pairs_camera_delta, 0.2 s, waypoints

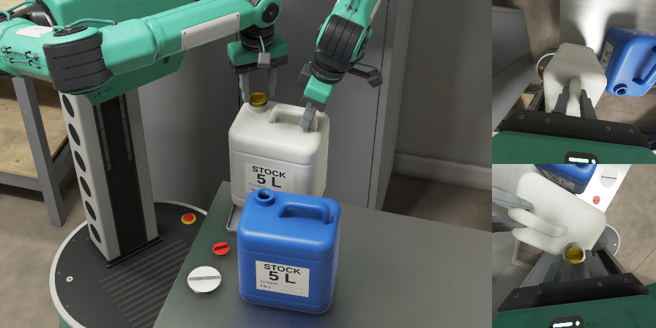R 25 -146 1684, 2 74 67, -95 23 -21, 44. L 124 -93 1643, -24 66 72, -33 64 -69, 22. Camera 1339, -3 -74 -67

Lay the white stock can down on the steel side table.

R: position x=-1 y=+0 z=+0 rotation rx=+0.8 ry=+22.3 rz=+20.1 | L: position x=+0 y=-1 z=+0 rotation rx=+0.1 ry=-0.1 rz=+0.2 grip=-22
